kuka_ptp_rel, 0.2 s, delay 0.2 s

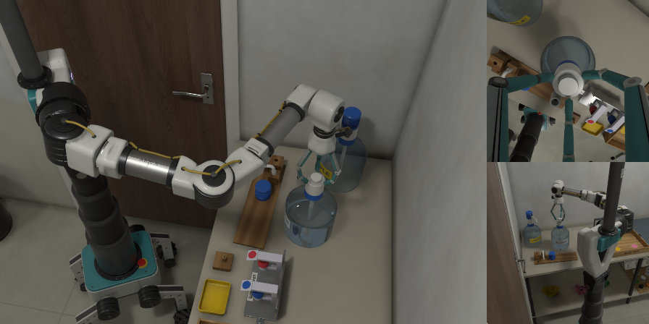R joints 80 38 -74 74 79 -98 152, 692 -306 295, 0 0 -100, -47 -88 0, 54, tips 0 -33 199, 30 16 199, -28 19 199. Torso joints 464. Base. Camera 191 -1153 1531, 19 61 -77, 95 -31 -1

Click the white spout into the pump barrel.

PTP_REL {A1 2.67, A2 -0.51, A3 -0.13, A4 3.56, A5 1.93, A6 -2.11, A7 -19.24}
GRIP(68.1)
SET_thumb({thumb_x 0.0, thumb_y -3.9, thumb_z 0.0})
SET_index({index_x 2.3, index_y 2.1, index_z 0.0})
SET_middle({middle_x -3.5, middle_y 1.9, middle_z -0.2})
